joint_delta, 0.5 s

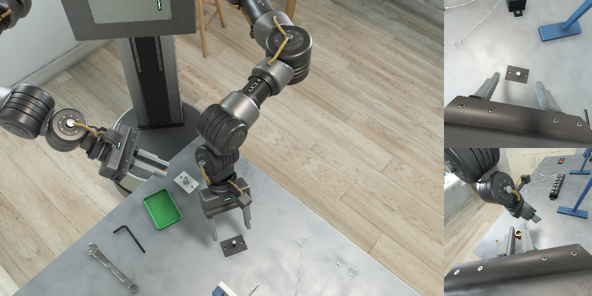R joints 85 22 -75 90 -44 4 82, 619 58 212, 22 83 -51, 97 -26 0, 13. L joints 92 19 -99 73 -71 -23 155, 714 205 59, 49 12 -87, 23 -97 0, 75. Torso joints 667. Camera 1049 122 959, -53 8 -84, 12 99 2

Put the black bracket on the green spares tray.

R500500501501500499501487 L461480486416564502432500
